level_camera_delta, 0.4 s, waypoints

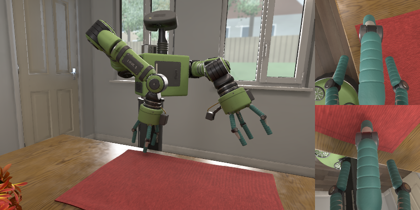R -43 259 690, -19 98 7, -76 -10 -64, 72. L 288 178 557, 43 84 -34, -21 -27 -94, 72. Camera 1042, 0 16 99, 100 -2 0

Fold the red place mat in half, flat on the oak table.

R500503500500500500500 L501578499500500500500
